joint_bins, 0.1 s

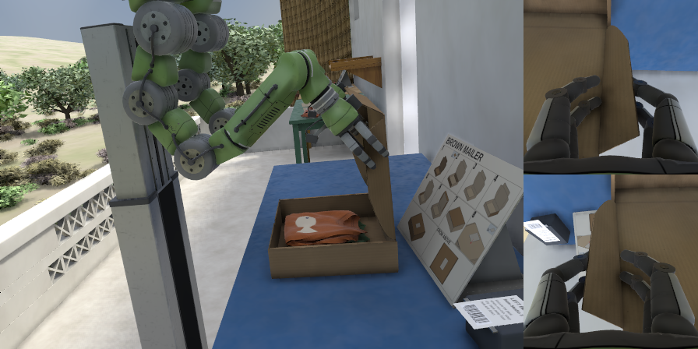R joints 7 -24 46 109 146 115 47, 514 -230 295, 61 0 -79, 0 100 0, 34, tips 18 -27 147, 18 22 146, -18 22 147, -18 -23 146. L joints -10 -28 54 103 30 -112 -46, 515 145 294, 61 0 -79, 1 100 0, 34, tips 18 27 147, 18 -23 146, -18 -22 147, -18 23 146. Torso joints 829. Base. Camera 397 -1215 544, -14 95 -26, 99 11 -12

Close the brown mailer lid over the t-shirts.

126 127 126 131 128 124 133 37 128 128 128 128 128 128 128 128 128 128 128 128 126 127 127 130 124 130 131 62 128 129 128 128 127 128 128 127 128 128 129 128 128 128 128 128
